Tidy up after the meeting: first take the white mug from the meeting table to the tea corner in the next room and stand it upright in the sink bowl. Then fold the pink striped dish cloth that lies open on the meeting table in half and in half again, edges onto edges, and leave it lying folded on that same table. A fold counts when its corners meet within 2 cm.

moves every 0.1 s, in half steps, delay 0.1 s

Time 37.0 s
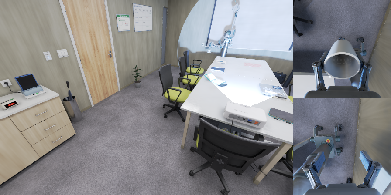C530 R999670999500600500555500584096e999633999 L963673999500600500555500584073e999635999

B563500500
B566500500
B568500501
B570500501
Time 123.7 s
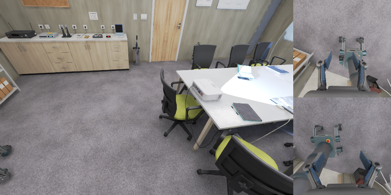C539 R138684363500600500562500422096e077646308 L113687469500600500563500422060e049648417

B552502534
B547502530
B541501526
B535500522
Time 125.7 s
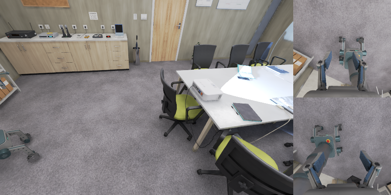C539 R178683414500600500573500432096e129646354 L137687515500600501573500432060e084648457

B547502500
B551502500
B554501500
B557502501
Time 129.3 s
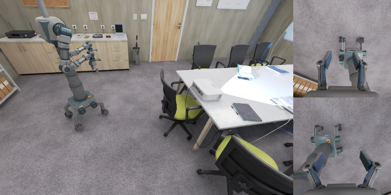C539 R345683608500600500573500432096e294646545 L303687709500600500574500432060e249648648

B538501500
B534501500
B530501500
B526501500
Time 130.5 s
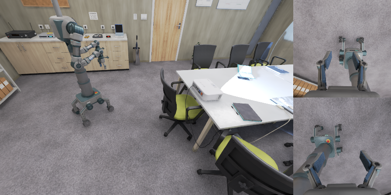C539 R363683628500600500573500432096e314646568 L321687729500600500574500432060e268648671

B511500500
B515501500
B519501500
B523501500
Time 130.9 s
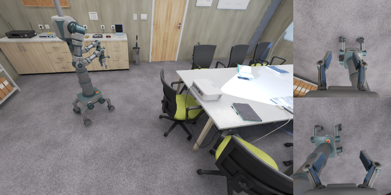C539 R366683632500600500573500432096e317646571 L325687733500600501574500432060e271648674

B527501500
B531501500
B534501500
B538501500
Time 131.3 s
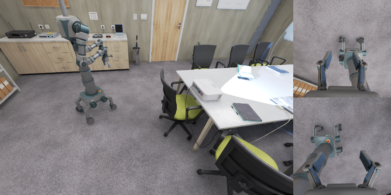C539 R373683640500600500573500432096e324646579 L331687741500600501574500432060e278648683

B542501499
B545501499
B548502500
B551502500
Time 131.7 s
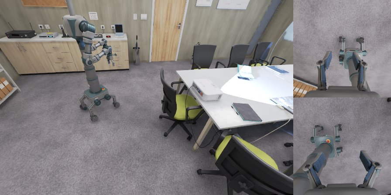C539 R386683655500600500573500432096e335646593 L345687756500600501574500432060e290648696

B555502500
B558502500
B560502499
B563502499
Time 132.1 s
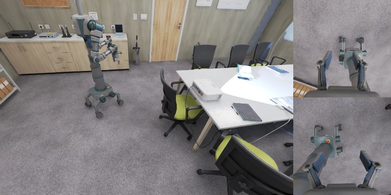C539 R401683673500600500573500432096e350646610 L360687774500600501574500432060e305648713

B565502500
B567502500
B569502499
B571502499
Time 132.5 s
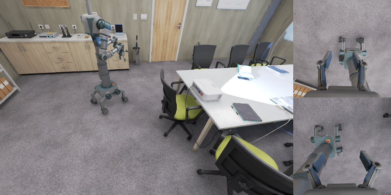C539 R420683694500600500573500432096e369646631 L379687796500600501573500432060e323648734

B572502500
B573502500
B575503499
B576503499
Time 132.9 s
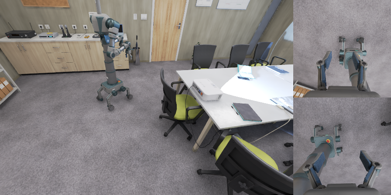C539 R438683715500600500573500432096e389646654 L397687816500600500573500432060e344648758

B576503500
B577502500
B577502499
B577502499
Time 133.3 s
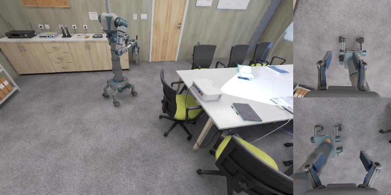C539 R462683743500600500573500432096e410646679 L421687844500600500573500432060e365648783

B576502500
B577503500
B576503499
B575503499
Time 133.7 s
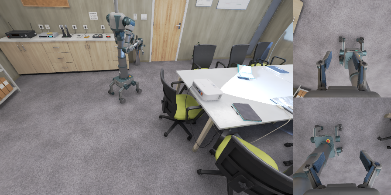C539 R481683764500600500573500432096e432646704 L441687866500600501573500432060e387648808

B573502500
B572502500
B570502499
B569502499
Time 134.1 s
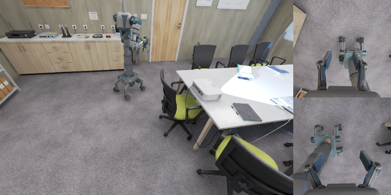C539 R502683788500600500573500432096e453646728 L462687890500600500573500432060e408648832

B567502500
B565502500
B563502499
B561502499
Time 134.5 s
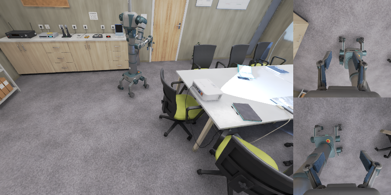C539 R524683813500600500573500431096e472646750 L483687914500600500573500432060e427648853

B557502500
B554502500
B552502500
B549502500
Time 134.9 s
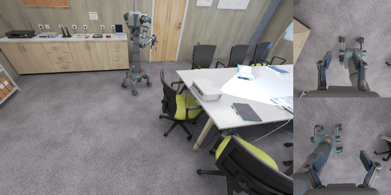C539 R540683831500600500573500431096e488646768 L500687932500600500573500431060e444648872

B545501499
B541501499
B538501500
B534501500
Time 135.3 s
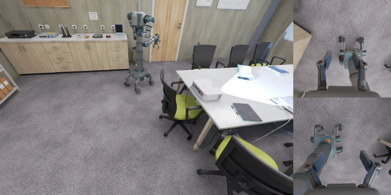C539 R551683843500600500573500431096e501646783 L511687945500600500573500431060e457648887

B531501500
B527501500
B523501500
B519501500
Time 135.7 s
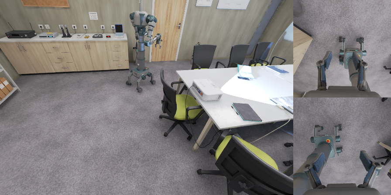C539 R561683855500600500573500431096e510646793 L521687956500600500573500431060e466648897

B515501500
B511500500
B507500500
B503500499
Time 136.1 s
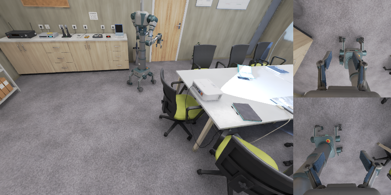C539 R565683859500600500573500431096e515646799 L525687961500600500573500431060e471648902

B506500495
B514500487
B526501478
B536501470
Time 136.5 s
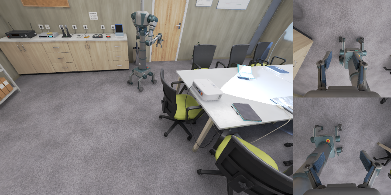C539 R567683859500600500571500429096e516646801 L530686962500600501571500429060e474648905

B546501462
B554501455
B560501450
B565500446
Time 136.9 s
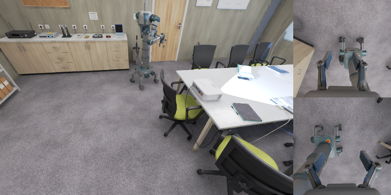C539 R579683865500600500563500423096e523646811 L552687970500600501564500423060e492648920

B568500444
B568500444
B567500444
B564500446
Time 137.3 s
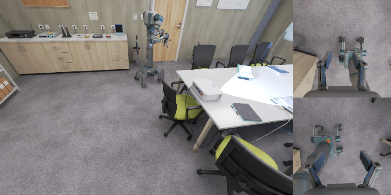C539 R599683870500600500550500413096e535646826 L590687979500600500550500413060e522648938

B559500450
B553500456
B545500463
B536501470
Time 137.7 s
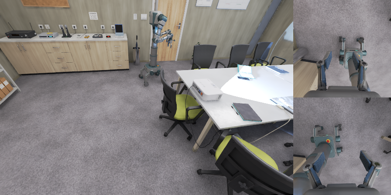C539 R620683871500600500535500406096e547646838 L629687980500600500535500406060e552648950

B525501478
B515501487
hold
hold
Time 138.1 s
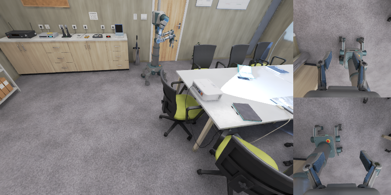C539 R627683870500600500529500404096e554646842 L642687979500600500530500405060e566648954

hold
hold
hold
hold
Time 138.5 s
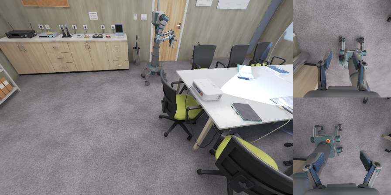C539 R626683870500600500530500404096e554646842 L641687978500600500530500405060e566648954

hold
hold
B501500500
B506502499
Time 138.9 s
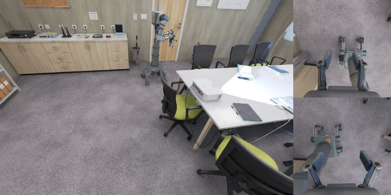C539 R627683870500600500530500404096e554646842 L641687978500600500530500405060e566648954

B513504498
B521506497
B529508496
B536510495
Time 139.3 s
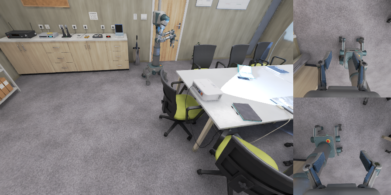C539 R630683872500600500529500404096e558646845 L646687980500600501529501404060e571648957

B543512493
B549514492
B554515492
B558516492
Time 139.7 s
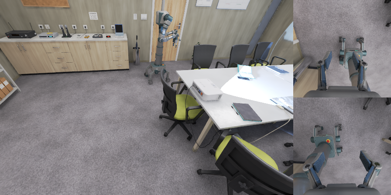C539 R648683883500600500527500404096e572646855 L666687990500600501527500404060e587648967

B563517491
B566519490
B568519490
B569519490
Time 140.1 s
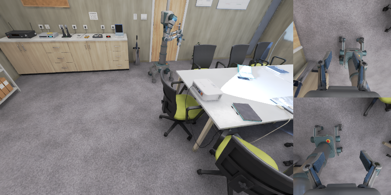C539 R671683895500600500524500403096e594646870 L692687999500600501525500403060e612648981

B570519490
B569519490
B567519490
B565518490
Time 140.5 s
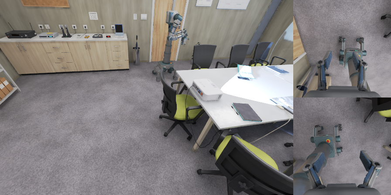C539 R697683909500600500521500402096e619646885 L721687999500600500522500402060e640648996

B561517490
B558516491
B553515492
B547513493
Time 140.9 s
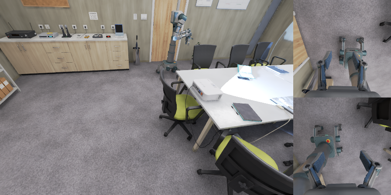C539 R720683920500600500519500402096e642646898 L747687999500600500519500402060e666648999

B540511494
B534510495
B527508496
B519505497
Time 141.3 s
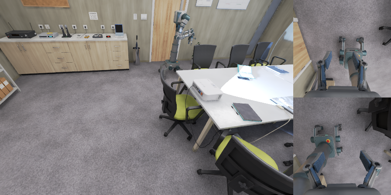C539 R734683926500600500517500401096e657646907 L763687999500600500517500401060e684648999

B511503499
hold
B503500500
B506500500
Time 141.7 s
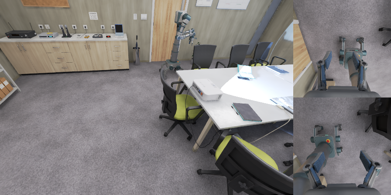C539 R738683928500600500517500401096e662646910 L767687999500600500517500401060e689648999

B511500500
B516500500
B521500500
B525500500
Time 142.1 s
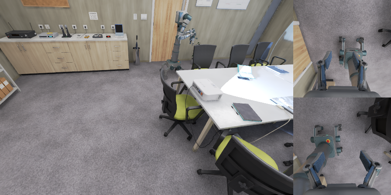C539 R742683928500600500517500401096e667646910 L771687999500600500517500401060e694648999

B529500500
B533500500
B537500501
B541500501
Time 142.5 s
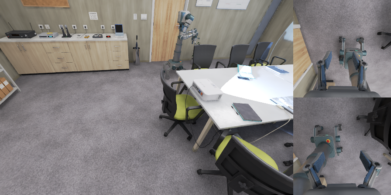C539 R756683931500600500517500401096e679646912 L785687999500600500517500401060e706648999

B545500500
B549500500
B552500500
B555500501
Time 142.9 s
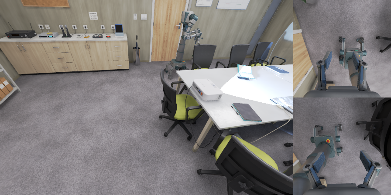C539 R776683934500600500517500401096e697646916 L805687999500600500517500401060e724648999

B558500501
B561500501
B563500500
B565500500
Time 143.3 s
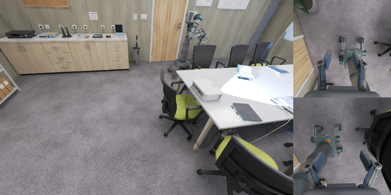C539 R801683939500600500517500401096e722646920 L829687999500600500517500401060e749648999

B568500500
B570500501
B572500501
B573500501
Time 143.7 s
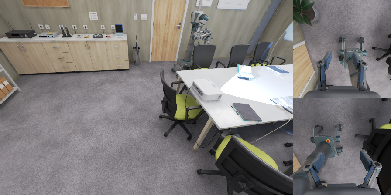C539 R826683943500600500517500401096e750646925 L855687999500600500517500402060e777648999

B575500500
B575500500
B576500501
B576500501
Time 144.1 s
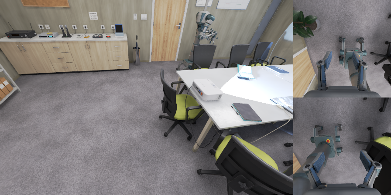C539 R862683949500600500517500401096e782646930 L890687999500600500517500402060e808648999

B577500501
B576500501
B576500500
B576500500
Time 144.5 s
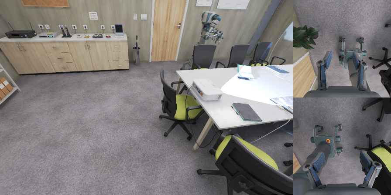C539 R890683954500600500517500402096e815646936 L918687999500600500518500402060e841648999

B575500501
B573500501
B571500501
B570500500
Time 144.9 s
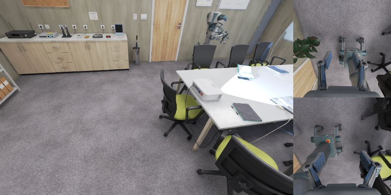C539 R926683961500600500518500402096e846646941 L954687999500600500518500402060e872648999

B569500500
B567500501
B564500501
B561500500
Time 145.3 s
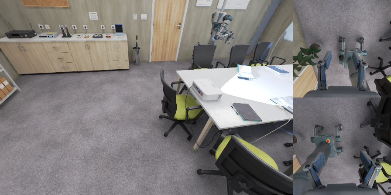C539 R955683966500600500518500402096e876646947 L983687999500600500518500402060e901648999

B559500500
B556500501
B552500501
B548500500
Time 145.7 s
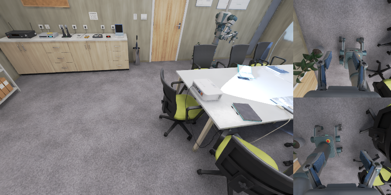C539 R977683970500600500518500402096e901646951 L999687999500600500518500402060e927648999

B545500500
B542500500
B538501500
B534501501
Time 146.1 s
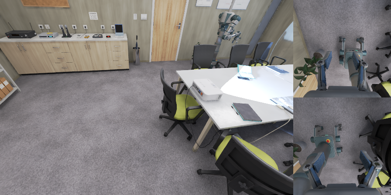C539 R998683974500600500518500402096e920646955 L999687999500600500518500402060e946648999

B530500501
B526499500
B521500500
B517500500
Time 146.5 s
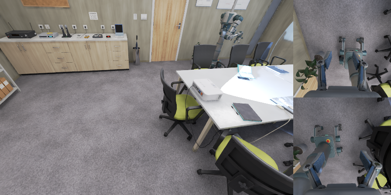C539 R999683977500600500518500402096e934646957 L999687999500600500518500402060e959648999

B512500500
B508500500
hold
B503500500
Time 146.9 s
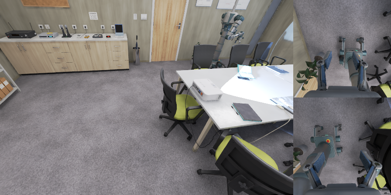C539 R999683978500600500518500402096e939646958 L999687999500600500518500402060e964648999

B507501500
B514502500
B520504500
B526505500
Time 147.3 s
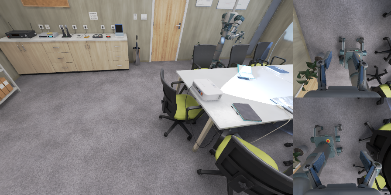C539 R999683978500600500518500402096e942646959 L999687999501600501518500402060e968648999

B532506500
B537506500
B542507500
B548508500
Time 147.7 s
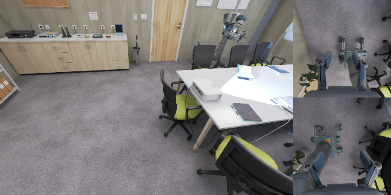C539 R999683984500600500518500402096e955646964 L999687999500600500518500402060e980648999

B553509500
B556509500
B560510500
B564511500
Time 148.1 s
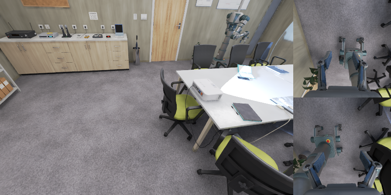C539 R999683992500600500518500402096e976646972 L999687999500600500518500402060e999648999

B567512500
B569512500
B571512500
B572512500
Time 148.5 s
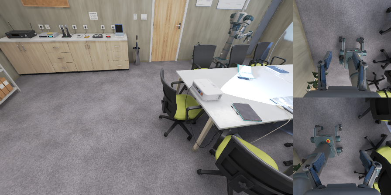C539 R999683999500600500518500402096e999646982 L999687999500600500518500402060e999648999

B573512500
B573513500
B573513500
B572512500
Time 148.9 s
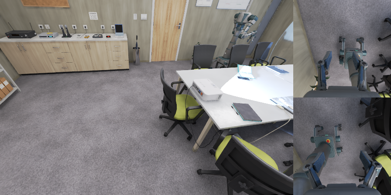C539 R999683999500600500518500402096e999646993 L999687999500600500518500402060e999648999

B571512500
B569512500
B567511500
B564511500
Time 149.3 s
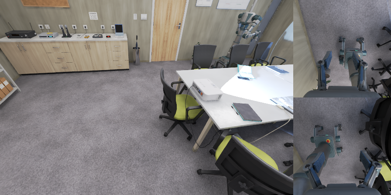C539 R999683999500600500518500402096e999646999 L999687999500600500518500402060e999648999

B561511500
B557510500
B553509500
B548508500
